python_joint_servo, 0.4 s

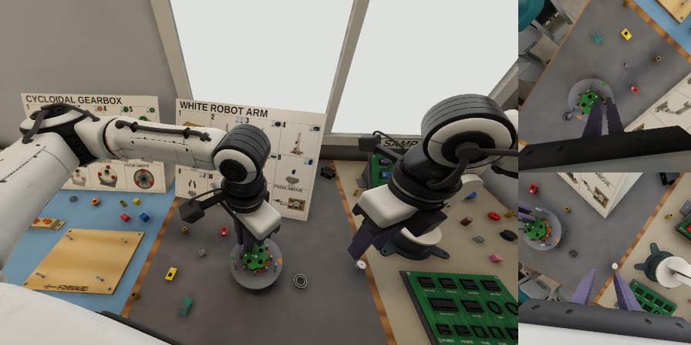R joints 104 37 -98 117 -79 85 41, 380 -120 129, 0 0 -100, 62 -79 0, 44. L joints 83 36 -84 126 85 -97 60, 338 117 81, 2 4 -100, 50 87 5, 11. Torso joints 322. Base. Head 18 44. Camera 148 25 496, 69 22 -69, 31 -95 0
right.servo_j([1.823, 0.637, -1.716, 2.037, -1.386, 1.488, 0.713])
right.gripper.move(0.044)
left.servo_j([1.451, 0.622, -1.475, 2.199, 1.484, -1.691, 1.044])
left.gripper.move(0.011)
torso.move(0.322)
base.move(0.000, 0.000, 0.000)
head.move(0.313, 0.760)

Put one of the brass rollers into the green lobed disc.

right.servo_j([1.823, 0.639, -1.716, 2.038, -1.386, 1.488, 0.712])
left.servo_j([1.426, 0.679, -1.445, 2.193, 1.513, -1.643, 0.989])
left.gripper.move(0.026)
head.move(0.311, 0.760)
